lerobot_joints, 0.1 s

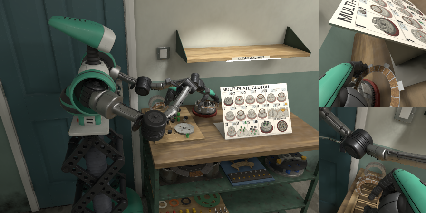R joints 72 39 -68 99 120 -71 -27, 384 4 215, -41 20 -89, 8 98 18, 4, tips 15 33 124, 15 61 126, 6 43 74, -10 40 66, -21 40 59. L joints 58 3 -37 63 0 -84 43, 667 94 128, 2 11 -99, -96 -28 -5, 96, tips 15 21 118, 21 -116 118, 4 -111 122, -13 -117 116, -28 -107 101. Torso joints 314. Base. Camera 143 -1204 801, 15 88 -44, 99 -17 0
{"right_j1.pos": 72.4, "right_j2.pos": 39.3, "right_j3.pos": -67.6, "right_j4.pos": 98.6, "right_j5.pos": 119.5, "right_j6.pos": -70.6, "right_j7.pos": -27.5, "right_grip.pos": 4, "right_thumb_x.pos": 15.5, "right_thumb_y.pos": 33.2, "right_thumb_z.pos": 124.4, "right_index_x.pos": 15.3, "right_index_y.pos": 61.0, "right_index_z.pos": 126.0, "right_middle_x.pos": 6.3, "right_middle_y.pos": 43.1, "right_middle_z.pos": 73.7, "right_ring_x.pos": -9.7, "right_ring_y.pos": 40.3, "right_ring_z.pos": 65.8, "right_little_x.pos": -21.0, "right_little_y.pos": 39.5, "right_little_z.pos": 59.0, "left_j1.pos": 58.4, "left_j2.pos": 2.7, "left_j3.pos": -36.6, "left_j4.pos": 63.3, "left_j5.pos": 0.0, "left_j6.pos": -84.0, "left_j7.pos": 43.4, "left_grip.pos": 100, "left_thumb_x.pos": 15.3, "left_thumb_y.pos": 20.8, "left_thumb_z.pos": 117.8, "left_index_x.pos": 21.0, "left_index_y.pos": -115.9, "left_index_z.pos": 118.3, "left_middle_x.pos": 3.9, "left_middle_y.pos": -111.3, "left_middle_z.pos": 122.3, "left_ring_x.pos": -12.9, "left_ring_y.pos": -116.9, "left_ring_z.pos": 116.2, "left_little_x.pos": -28.1, "left_little_y.pos": -106.8, "left_little_z.pos": 100.6, "t1.pos": 314.3, "forward.pos": 0.0, "left.pos": 0.0, "turn_left.pos": 0.0}

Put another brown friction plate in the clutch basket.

{"right_j1.pos": 72.4, "right_j2.pos": 39.3, "right_j3.pos": -67.6, "right_j4.pos": 98.7, "right_j5.pos": 119.5, "right_j6.pos": -70.6, "right_j7.pos": -27.5, "right_grip.pos": 4, "right_thumb_x.pos": 15.5, "right_thumb_y.pos": 32.3, "right_thumb_z.pos": 124.5, "right_index_x.pos": 15.1, "right_index_y.pos": 61.0, "right_index_z.pos": 126.0, "right_middle_x.pos": 6.3, "right_middle_y.pos": 43.1, "right_middle_z.pos": 73.7, "right_ring_x.pos": -9.7, "right_ring_y.pos": 40.3, "right_ring_z.pos": 65.9, "right_little_x.pos": -21.5, "right_little_y.pos": 39.5, "right_little_z.pos": 58.4, "left_j1.pos": 55.4, "left_j2.pos": -2.1, "left_j3.pos": -28.2, "left_j4.pos": 63.3, "left_j5.pos": -8.5, "left_j6.pos": -83.6, "left_j7.pos": 38.4, "left_grip.pos": 100, "left_thumb_x.pos": 14.3, "left_thumb_y.pos": 17.8, "left_thumb_z.pos": 118.8, "left_index_x.pos": 20.8, "left_index_y.pos": -111.6, "left_index_z.pos": 120.3, "left_middle_x.pos": 3.8, "left_middle_y.pos": -110.4, "left_middle_z.pos": 121.9, "left_ring_x.pos": -12.3, "left_ring_y.pos": -112.2, "left_ring_z.pos": 118.1, "left_little_x.pos": -28.1, "left_little_y.pos": -107.2, "left_little_z.pos": 100.4, "t1.pos": 313.8, "forward.pos": 0.0, "left.pos": 0.0, "turn_left.pos": 0.0}
